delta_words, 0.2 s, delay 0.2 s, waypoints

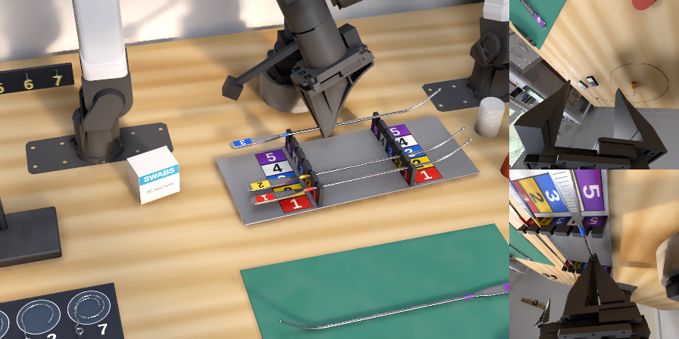R 117 744 902, 45 88 -19, -30 34 89, 3. L 450 679 802, 13 86 -50, 58 34 74, 75. Camera 785, 2 67 74, 100 -3 0

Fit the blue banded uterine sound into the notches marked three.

R right 10 up 10 near 35 ccw 1 close 3 L right 0
